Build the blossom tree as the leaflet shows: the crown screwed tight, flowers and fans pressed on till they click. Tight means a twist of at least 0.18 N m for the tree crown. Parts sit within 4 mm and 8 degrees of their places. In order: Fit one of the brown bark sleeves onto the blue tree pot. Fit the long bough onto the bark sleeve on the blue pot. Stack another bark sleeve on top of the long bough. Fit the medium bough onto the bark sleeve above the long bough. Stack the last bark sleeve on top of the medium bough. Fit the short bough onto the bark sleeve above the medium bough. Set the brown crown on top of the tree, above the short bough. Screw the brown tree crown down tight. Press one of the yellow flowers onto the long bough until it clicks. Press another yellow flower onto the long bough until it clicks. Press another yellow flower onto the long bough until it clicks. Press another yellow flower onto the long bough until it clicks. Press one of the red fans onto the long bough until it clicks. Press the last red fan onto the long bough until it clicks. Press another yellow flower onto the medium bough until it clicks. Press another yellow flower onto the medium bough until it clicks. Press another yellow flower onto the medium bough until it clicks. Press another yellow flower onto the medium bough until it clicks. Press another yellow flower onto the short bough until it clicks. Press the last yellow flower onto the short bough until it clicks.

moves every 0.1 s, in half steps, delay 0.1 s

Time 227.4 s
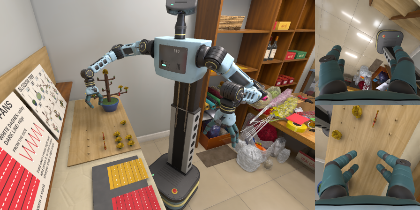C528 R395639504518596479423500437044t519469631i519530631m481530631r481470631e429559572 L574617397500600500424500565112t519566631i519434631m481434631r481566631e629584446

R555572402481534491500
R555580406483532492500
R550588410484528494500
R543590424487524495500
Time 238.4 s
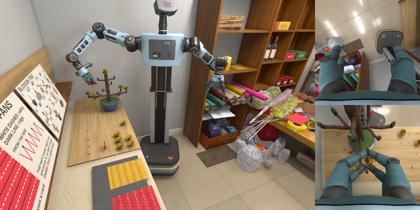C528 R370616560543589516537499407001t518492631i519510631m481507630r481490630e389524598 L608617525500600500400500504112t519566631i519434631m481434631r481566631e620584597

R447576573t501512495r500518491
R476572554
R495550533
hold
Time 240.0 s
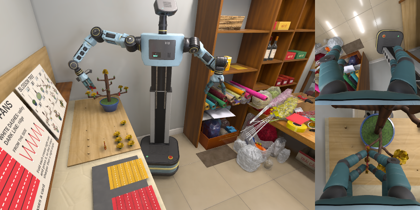C528 R362632576542589517539500408001t519492631i519510631m481507630r481490630e386531595 L608617525500600500400500504112t519566631i519434631m481434631r481566631e620584597

R514498507500498500500
R516498506
R515500504502498499500
R513500505502498499500
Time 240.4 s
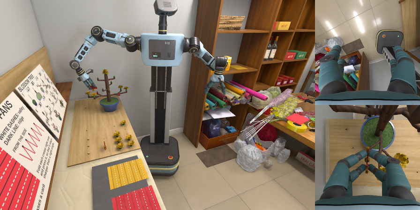C528 R364632577541589518540500408001t519492631i519510631m481507630r481490630e387529596 L608617525500600500400500504112t519566631i519434631m481434631r481566631e620584597

R513500505
R513498505500498500500
R513498505
R513500505500498500500
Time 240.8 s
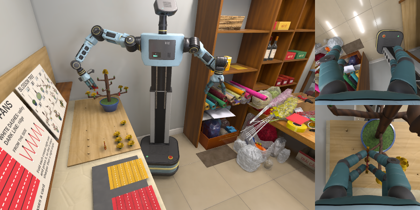C528 R366632577541589519541501409001t519492631i519510631m481507630r481490630e387528597 L608617525500600500400500504112t519566631i519434631m481434631r481566631e620584597

R513500505500498500500
R515500504
R515500504500498500500
R514498507
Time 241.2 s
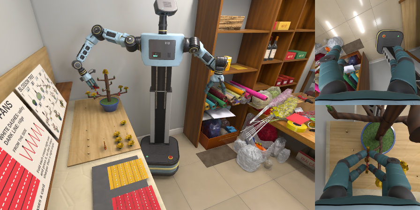C528 R368632578541589519542501409001t519492631i519510631m481507630r481490630e388527598 L608617525500600500400500504112t519566631i519434631m481434631r481566631e620584597

R514500507500498500500
R511504506
R511508504
R505510502
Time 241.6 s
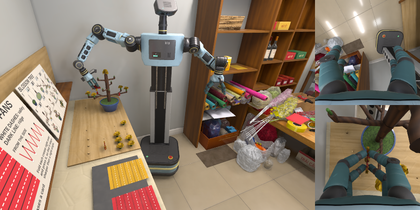C528 R370632579541589520542501409001t519492631i519510631m481507630r481490630e388526598 L608617525500600500400500504112t519566631i519434631m481434631r481566631e620584597

R503512501
R503512501
R503512501
R503514501
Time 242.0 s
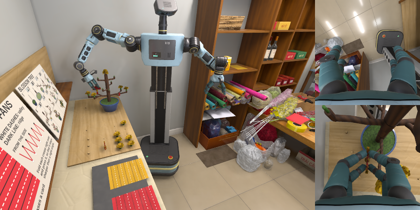C528 R371634579541589520542501409001t519492631i519510631m481507630r481490630e388527598 L608617525500600500400500504112t519566631i519434631m481434631r481566631e620584597

hold
R501506502
hold
hold
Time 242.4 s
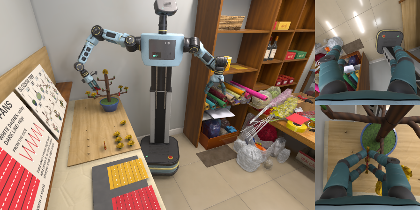C528 R371636579541589520542501409001t519492631i519510631m481507630r481490630e388528597 L608617525500600500400500504112t519566631i519434631m481434631r481566631e620584597

Rt499509496i500484493m500487494r500513494
Rt500503499i500495498m500495498r500505498
Rt500499500i500501500m500501500r500499500
Rt500497500i500503500m500503500r500497500
R503502501t500495500i500505500m500505500r500495500
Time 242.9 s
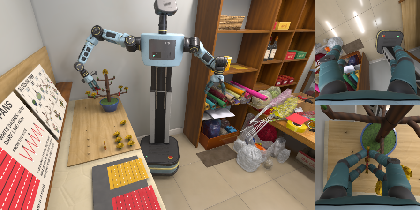C528 R371636579541589520542501409004t519491631i519511631m481509631r481488630e388528597 L608617525500600500400500504112t519566631i519434631m481434631r481566631e620584597

Rt500487499i500511499m500513500r500487500
Rt500489500r500490501
Rt500493500i500506500m500508501r500496501
Rm500503500
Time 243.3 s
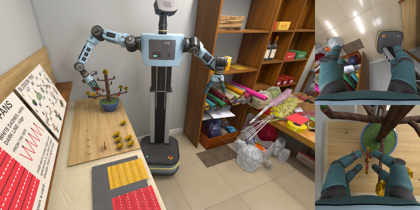C528 R371636579541589520542501409025t519479631i519520631m481520631r481478631e388528597 L608617525500600500400500504112t519566631i519434631m481434631r481566631e620584597

Rr500501500
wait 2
R500496500
R495484498
R486468493
R476442484501504502500
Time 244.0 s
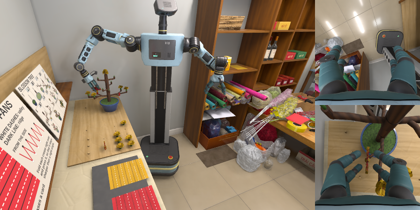C528 R370636579541589520542501409027t519479631i519521631m481521631r481479631e388528597 L608617525500600500400500504112t519566631i519434631m481434631r481566631e620584597

R469422470500508500500
R477416442500518500500
R492422412500524500500
R511446386500532500500
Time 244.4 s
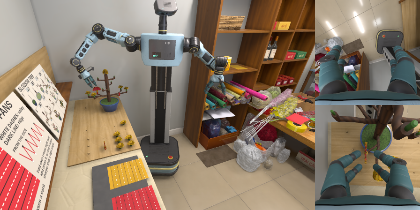C528 R366625574541589518539501408027t519479631i519521631m481521631r481479631e389525599 L608617525500600500400500504112t519566631i519434631m481434631r481566631e620584597

R527468372500536500500
R540490371499538498500
R547504373499540498500
R551514377497542499500
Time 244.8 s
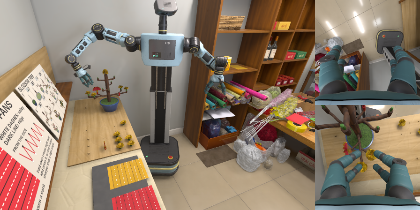C528 R369618555544589511521502402027t519479631i519521631m481521631r481479631e388526595 L608617525500600500400500504112t519566631i519434631m481434631r481566631e620584597

R554520380498544501500
R556526384498546501500
R555528386498548501500
R557532390497548499500
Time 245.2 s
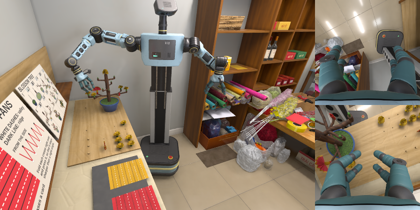C528 R377621534545589500497502400027t519479631i519521631m481521631r481479631e385531590 L608617525500600500400500504112t519566631i519434631m481434631r481566631e620584597

R556534393497548499500
R556538395498548501500
R555540397498548501500
R558540398496548502500
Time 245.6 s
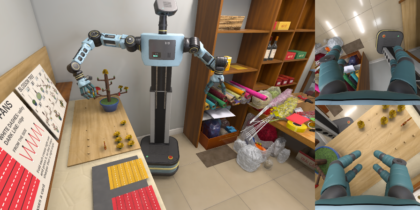C528 R385626516543589488470502405027t519478631i519521631m481521631r481479631e384537584 L608617525500600500400500504112t519566631i519434631m481434631r481566631e620584597

R558542398496548502500
R558544398496548502500
R558548398498546501500
R560550397498546501500
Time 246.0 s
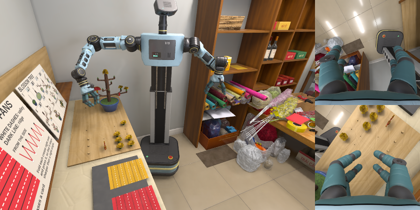C528 R394634499538590477446501416027t519478631i519521631m481521631r481479631e383545576 L608617525500600500400500504112t519566631i519434631m481434631r481566631e620584597

R560552397496546502500
R562556397496546502500
R562560397496544502500
R564566396496542502500
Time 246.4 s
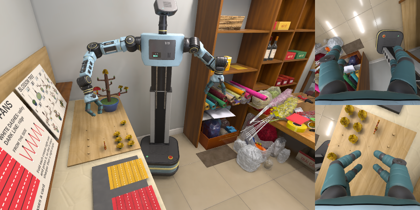C528 R403642481531590468426501433027t519478631i519521631m481521631r481479631e385557566 L608617525500600500400500504112t519566631i519434631m481434631r481566631e620584597

R564570396496540502500
R562578398496538502500
R559582404497534503500
R547582423499528503500
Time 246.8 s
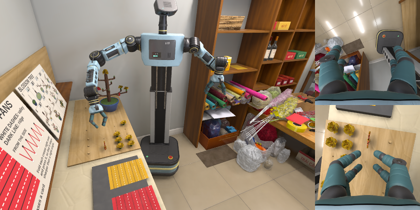C528 R412654463523589461413501451027t519478631i519521631m481521631r481479631e394570552 L608617525500600500400500504112t519566631i519434631m481434631r481566631e620584597

R534574444499520503500
R521552469
hold
hold
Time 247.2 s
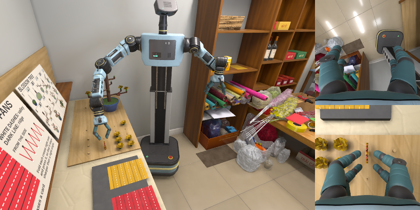C528 R419667452517590459407501463027t519478631i519521631m481521631r481479631e406579541 L608617525500600500400500504112t519566631i519434631m481434631r481566631e620584597

R500502500498502501500
hold
hold
hold
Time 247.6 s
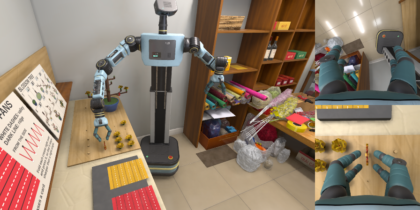C528 R419668452516589458407500464027t519478631i519521631m481521631r481479631e407580541 L608617525500600500400500504112t519566631i519434631m481434631r481566631e620584597

R503510497498500501500t500505500i500494500m500496500r500505500
R507522490
R508534488t500505500m500496500r500505500
R507538486t500505500i500494500m500496500r500505500
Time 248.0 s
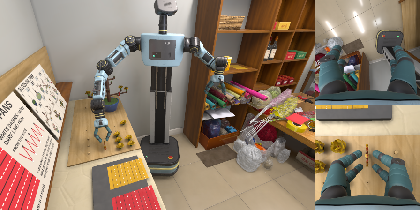C528 R419670451516589458407500464020t519482631i519518631m481519631r481482631e409581540 L608617525500600500400500504112t519566631i519434631m481434631r481566631e620584597

R505532491t500505500i500494500m500496500r500505500
R502522495t500505500i500494500m500496500r500505500
Rt500505500i500494500m500496500r500505500
R500504500t500505500i500494500m500496501r500505500
